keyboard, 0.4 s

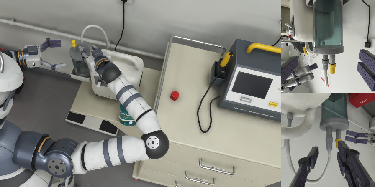R -138 810 658, -45 42 79, -87 0 -50, 40. L -257 878 687, 93 17 31, -32 -1 95, 114. Camera 1132, 8 86 50, 100 -9 0

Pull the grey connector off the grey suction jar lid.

R> a15 f6 w21 e1 L> d34 f5 w11
